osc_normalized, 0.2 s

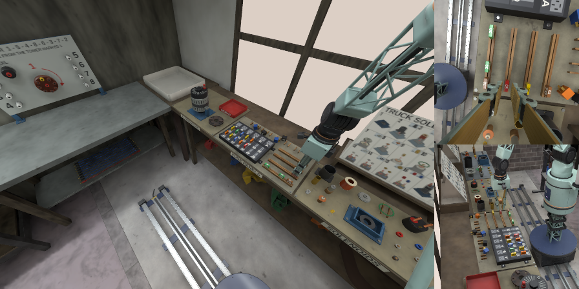R 620 273 58, 0 1 -100, 100 -1 0, 22. Base. Camera 34 266 711, 47 48 -74, 71 -70 0

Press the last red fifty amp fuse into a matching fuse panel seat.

[0.002, -0.004, -0.006, 0.008, 0.002, 0.014, 0.75, 0.000, 0.000, 0.000]
